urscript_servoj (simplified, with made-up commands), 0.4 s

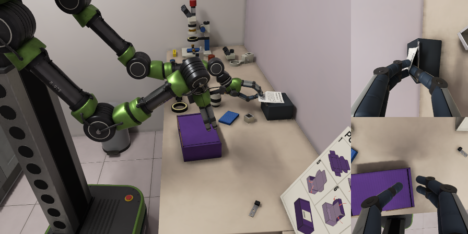R joints -9 24 97 37 -106 98, 620 -85 916, 25 -4 -97, 18 -98 9, 27, tips 0 -23 145, 12 22 147, -12 21 146. L joints 4 30 62 9 -58 -16, 840 233 861, 95 -15 -26, -26 4 -97, 0, tips 0 6 145, 12 -6 147, -12 -5 146. Torso joints 582. Base. Camera 627 -927 1482, -13 84 -53, 99 10 -8
right: servoj([-0.1515, 0.4156, 1.6987, 0.6445, -1.8414, 1.7105])
right: rq_move(200)
right: set_thumb([0.000, -0.023, 0.145])
right: set_index([0.012, 0.022, 0.147])
right: set_middle([-0.012, 0.021, 0.146])
left: servoj([0.0760, 0.5213, 1.0795, 0.1589, -1.0052, -0.2799])
left: rq_move(255)
left: set_thumb([0.000, 0.006, 0.145])
left: set_index([0.012, -0.006, 0.147])
left: set_middle([-0.012, -0.005, 0.146])
set_torso([0.582])
set_base([0.000, 0.000, 0.0000])

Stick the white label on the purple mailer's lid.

right: rq_move(199)
right: set_thumb([0.000, -0.022, 0.145])
right: set_middle([-0.012, 0.022, 0.146])
left: servoj([0.0442, 0.4255, 1.3965, 0.1237, -1.2186, -0.2107])
left: set_thumb([0.000, 0.004, 0.144])
left: set_index([0.012, -0.004, 0.146])
left: set_middle([-0.012, -0.003, 0.145])
set_base([0.000, 0.000, -0.0002])
